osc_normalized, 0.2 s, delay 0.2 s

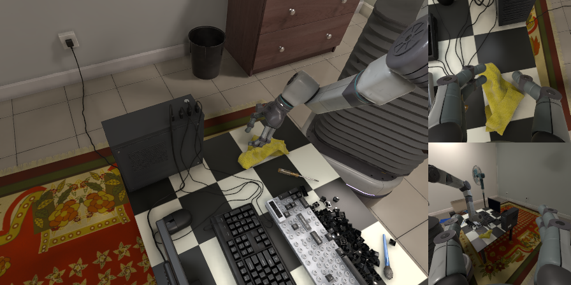R 650 -39 649, -28 96 -7, 96 29 3, 126, tips 0 -75 146, 12 74 147, -12 74 147. L 351 501 107, 35 40 -85, 72 -70 -3, 44, tips 0 31 145, 12 -31 146, -12 -30 146. Camera 170 1085 839, 29 -53 -80, -84 -54 5

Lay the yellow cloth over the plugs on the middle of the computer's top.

[0.000, 0.000, 0.000, 0.000, 0.000, 0.000, -1.00, 0.000, 0.000, 0.000, 0.000, 0.000, 0.000, 0.000, 0.000, 0.000, 0.000, -0.096, -0.012, 0.009, 0.022, -0.215, 0.20, 0.000, 0.000, 0.000, 0.000, 0.000, 0.000, 0.000, 0.000, 0.000]
